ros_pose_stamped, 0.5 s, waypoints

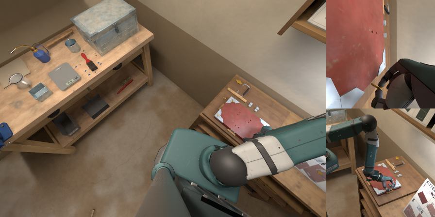R 379 -355 64, -6 -66 -75, 100 -8 0, 1, tips 17 34 106, 18 56 108, 7 44 70. Camera -8 196 907, 33 15 -93, 41 -91 0
pose: {position: {x: 0.3789, y: -0.3550, z: 0.0640}, orientation: {x: 0.688, y: 0.635, z: -0.259, w: 0.237}}
gripper: {position: 0.0009}
thumb: {thumb_x: 0.0173, thumb_y: 0.0342, thumb_z: 0.1061}
index: {index_x: 0.0185, index_y: 0.0563, index_z: 0.1082}
middle: {middle_x: 0.0065, middle_y: 0.0439, middle_z: 0.0696}

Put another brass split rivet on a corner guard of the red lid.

pose: {position: {x: 0.3810, y: -0.3454, z: 0.0636}, orientation: {x: 0.682, y: 0.642, z: -0.258, w: 0.240}}
gripper: {position: 0.0000}
thumb: {thumb_x: 0.0174, thumb_y: 0.0357, thumb_z: 0.1054}
index: {index_x: 0.0186, index_y: 0.0543, index_z: 0.1072}
middle: {middle_x: 0.0064, middle_y: 0.0438, middle_z: 0.0700}
